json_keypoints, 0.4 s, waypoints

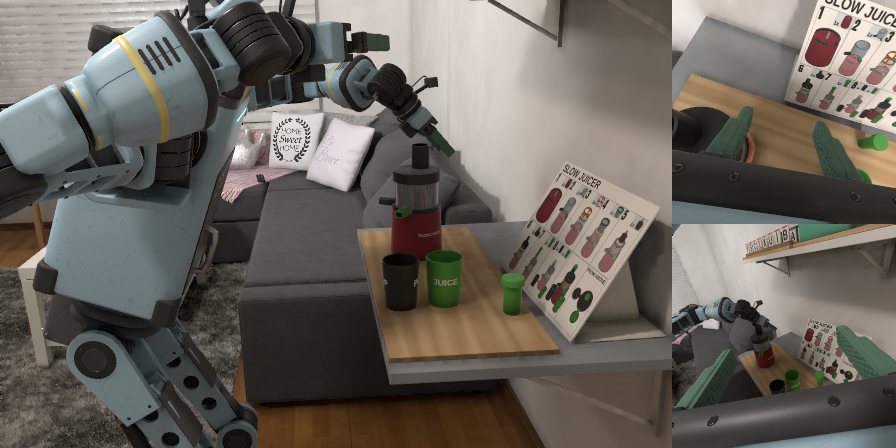R 330 -274 1316, 54 84 -7, 84 -54 8, 110. L 588 325 1051, 65 8 -75, 12 -99 0, 66. Base. Camera 286 -1223 1356, 2 95 -30, 100 -4 -4
{"right": {"points": [264.5, -374.0, 1324.7, 275.3, -238.7, 1311.1, 384.3, -308.7, 1321.6]}, "left": {"points": [509.2, 315.0, 1141.4, 592.8, 281.9, 1051.0, 582.3, 367.5, 1051.1]}, "base": [0.0, 0.0, 0.000]}

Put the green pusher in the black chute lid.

{"right": {"points": [264.5, -374.5, 1324.7, 275.2, -239.1, 1311.2, 384.2, -309.1, 1321.6]}, "left": {"points": [538.0, 202.3, 1063.1, 615.3, 152.7, 974.7, 622.2, 238.6, 974.5]}}
